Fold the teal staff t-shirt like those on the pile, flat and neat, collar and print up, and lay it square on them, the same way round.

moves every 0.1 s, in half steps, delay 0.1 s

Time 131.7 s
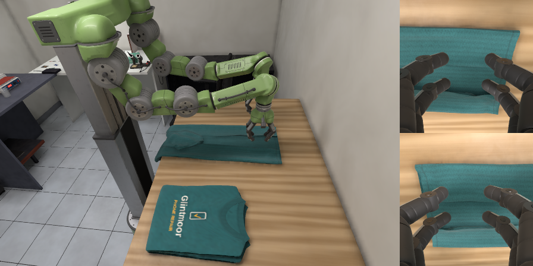C540 R562660438500600500401500513042t518471647i518529646m482529647r482471647e488607434 L569660490500600500599500487042t519529647i518471646m482471647r482529646e498608511

B522500500
B509500500
hold
hold
hold
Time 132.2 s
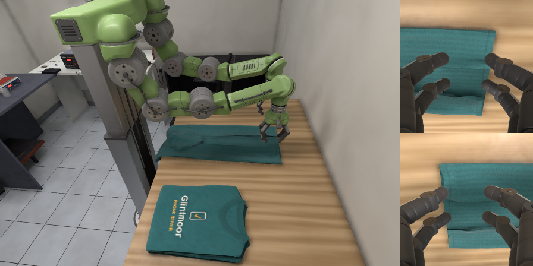C540 R570660438500600500401500513042t518471647i518529646m482529647r482471647e493607433 L577660489500600500599500487042t519529647i518471646m482471647r482529646e502608511

hold
hold
hold
hold
hold
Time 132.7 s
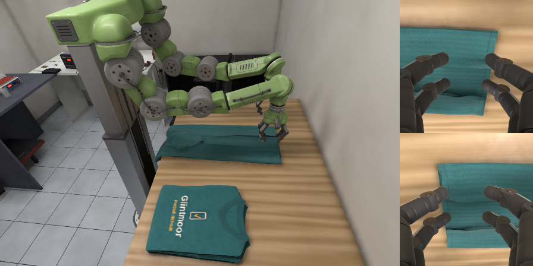C540 R571661437499600500401499513042t518471647i518529646m482529647r482471647e494607433 L578661489500600500599500487042t519529647i518471646m482471647r482529646e503608511

hold
hold
R500508500e506506499 L500508500e506506499
R502524500e506522499 L502524500e506522499
R500540500e504538499 L500540500e504538501
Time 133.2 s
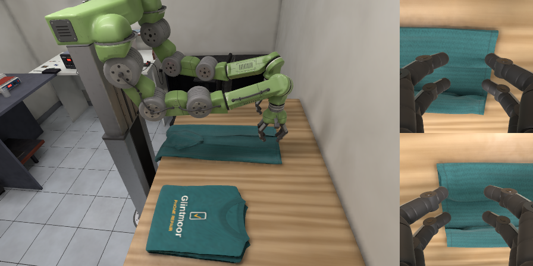C540 R570661438500600500401500513042t518471647i518529646m482529647r482471647e494609433 L577661489500600500599500487042t519529647i518471646m482471647r482529646e503610511

R498548500e502546500 L500548500e502546500
R496552499e502550500 L496552501e502548500
R496550499e504548499 L496550501e502548500
R496544499e504544499 L496544501e504544499
R498542500e504542501 L496542499e504542499
